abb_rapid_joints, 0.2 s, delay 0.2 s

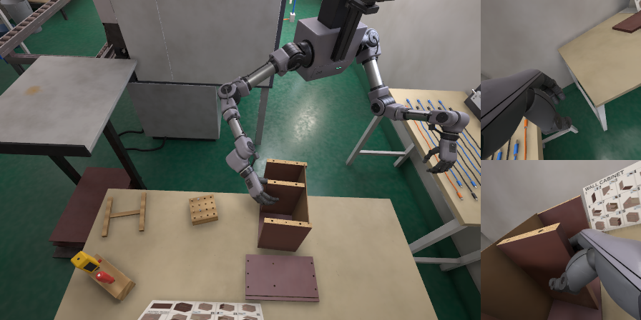R joints -5 70 87 122 -29 13, 530 -522 954, 41 77 -50, 88 -47 0, 42, tips 15 18 125, 23 76 126, 5 76 125, -13 76 122, -34 76 109. L joints 47 0 77 21 -91 -14, 675 203 977, -6 -14 -99, -92 39 0, 36, tips 15 -21 124, 23 -72 125, 5 -72 125, -13 -73 121, -34 -74 109. Torso joints 431. Base. Camera 936 -885 1855, -55 26 -79, 39 92 3
T_ROB_R: MoveAbsJ [-5.4,69.7,86.8,121.5,-28.5,13.0], vmax, fine, tool0;
T_ROB_R: g_MoveTo 42.3;
T_ROB_R: Set_thumb [14.8,18.3,124.6];
T_ROB_R: Set_index [23.1,75.7,125.9];
T_ROB_R: Set_middle [5.0,75.5,125.4];
T_ROB_R: Set_ring [-13.3,75.7,122.0];
T_ROB_R: Set_little [-34.2,76.4,109.4];
T_ROB_L: MoveAbsJ [46.6,0.5,77.2,20.9,-91.1,-13.8], vmax, fine, tool0;
T_ROB_L: g_MoveTo 36.1;
T_ROB_L: Set_thumb [14.6,-21.1,124.2];
T_ROB_L: Set_index [22.8,-72.2,125.1];
T_ROB_L: Set_middle [5.0,-72.2,125.0];
T_ROB_L: Set_ring [-13.1,-72.6,121.5];
T_ROB_L: Set_little [-33.6,-73.5,109.4];
Set_torso [431.4];
Set_base [0.0,0.0,0.0];

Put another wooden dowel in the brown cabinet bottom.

T_ROB_R: MoveAbsJ [-7.5,74.7,82.8,134.9,-30.2,3.6], vmax, fine, tool0;
T_ROB_R: g_MoveTo 42.4;
T_ROB_R: Set_thumb [14.9,18.3,124.2];
T_ROB_R: Set_index [23.2,75.8,125.9];
T_ROB_R: Set_middle [5.0,75.4,125.4];
T_ROB_R: Set_ring [-13.5,75.5,122.0];
T_ROB_R: Set_little [-34.6,76.4,109.5];
T_ROB_L: MoveAbsJ [49.2,0.1,78.1,21.2,-92.8,-12.6], vmax, fine, tool0;
T_ROB_L: g_MoveTo 36.6;
T_ROB_L: Set_thumb [15.2,-21.4,123.9];
T_ROB_L: Set_index [22.9,-72.7,125.1];
T_ROB_L: Set_middle [5.0,-72.1,124.9];
T_ROB_L: Set_ring [-12.8,-73.1,121.5];
T_ROB_L: Set_little [-34.1,-74.2,108.9];
Set_base [0.1,0.0,0.0];
